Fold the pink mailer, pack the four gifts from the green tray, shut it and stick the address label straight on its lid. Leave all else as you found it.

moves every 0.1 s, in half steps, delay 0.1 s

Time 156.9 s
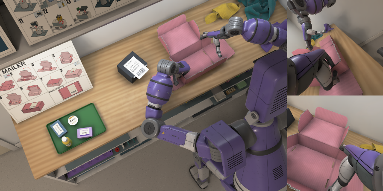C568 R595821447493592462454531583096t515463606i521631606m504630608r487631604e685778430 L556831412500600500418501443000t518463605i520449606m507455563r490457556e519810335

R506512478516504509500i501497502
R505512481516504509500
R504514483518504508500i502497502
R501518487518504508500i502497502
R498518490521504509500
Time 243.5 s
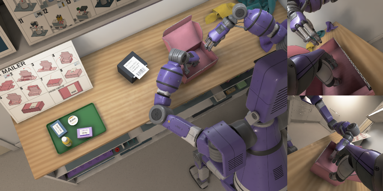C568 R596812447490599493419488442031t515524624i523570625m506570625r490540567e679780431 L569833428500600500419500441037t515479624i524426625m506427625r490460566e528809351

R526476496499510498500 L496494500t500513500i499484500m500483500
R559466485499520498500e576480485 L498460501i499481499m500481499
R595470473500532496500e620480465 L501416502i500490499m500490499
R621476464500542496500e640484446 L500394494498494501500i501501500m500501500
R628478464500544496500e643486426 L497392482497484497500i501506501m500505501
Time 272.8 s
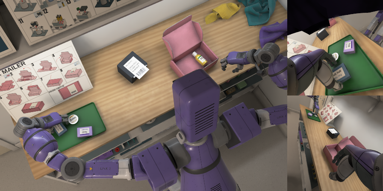C568 R610795406500600500407500535031t515524624i523570625m506570625r490540567e679774349 L403831340500600500425500434062t515492625i524414625m506415625r490460566e439781283

hold
hold
Lt500494500i500506500m500506500
Lt500489500i500511500m500511500
Lt500488500i500512500m500512500
Lt500499500i500501500m500501500
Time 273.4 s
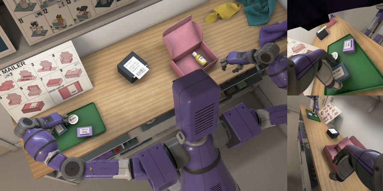C568 R610795406500600500407500535031t515524624i523570625m506570625r490540567e679774349 L403831340500600500425500434048t515485625i524422625m506422625r490460566e439781283

Lt501493499i499502500m500502499r500500499
Lt502484497i499505499m500506498r500500497
Lt502479496i499510498m500510497
Lt501481496r500500497
L500488500t501479496i499513498m500513497r500500497
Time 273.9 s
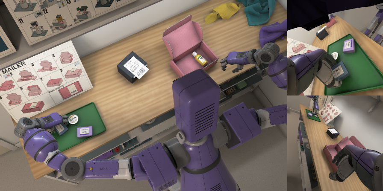C568 R610795406500600500407500535031t515524624i523570625m506570625r490540567e679774349 L403831340500600500425500434045t515483624i523423625m506423625r490460563e439781283

L500468500
L500434500m500512497r500500497
L500398500i499511498r500499497e499462507
L518386508e500460500
L548398524e501472487
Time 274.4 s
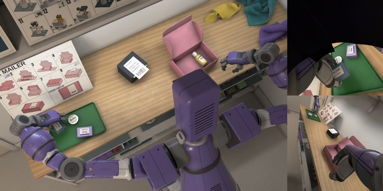C568 R610795406500600500407500535031t515524624i523570625m506570625r490540567e679774349 L403814341500600500425500434045t515483624i524424625m506424625r490459559e439774283

L577434536r500499498e502488473
L598470547e503498469
L612492554499502498500e503502475
L619498556t500478495r500499499
L622498557
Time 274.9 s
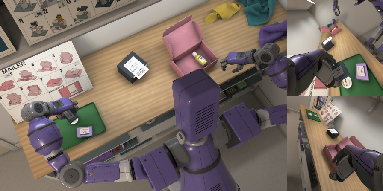C568 R610795406500600500407500535031t515524624i523570625m506570625r490540567e679774349 L427802352499600499424499435045t515483624i524424625m506424625r490458556e440773278

L617500556
L622500557501502497500
L619500556e496494534
L617500556502502499500e498490544
L618500558e500492558
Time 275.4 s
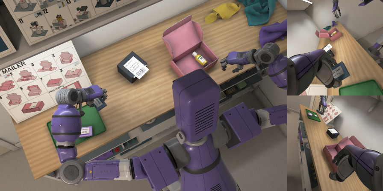C568 R610795406500600500407500535031t515524624i523570625m506570625r490540567e679774349 L459802367499600499424499435045t514483624i524424625m506424625r490457556e439772285

L620500558e501492568
L620500558e507492577
L617498556501502497500e511488582
L617498556t503478495m499511497e517482586
L620500558
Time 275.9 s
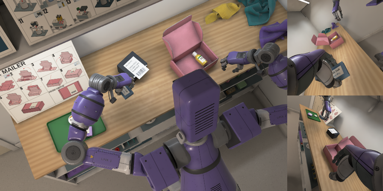C568 R610795406500600500407500535031t515524624i523570625m506570625r490540567e679774349 L490801382500600499423499436045t514483624i524424625m506424625r490457556e442769307

L619498556
L619498556502502499500
L619498556e554478597
L617498556e563474593
L615498557e570480588
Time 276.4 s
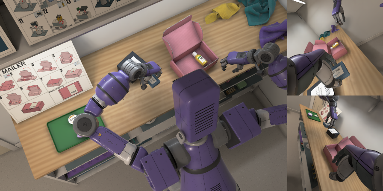C568 R610795406500600500407500535031t515524624i523570625m506570625r490540567e679774349 L522801397500600499422499437045t515483624i523424625m506424625r490457556e454763333

L617500561502502499500e583484590
L615500566e592488584
L606502572502502499500e598500577
L605502579502504499500t501478495e608502571
L600506583502506499500e615510562
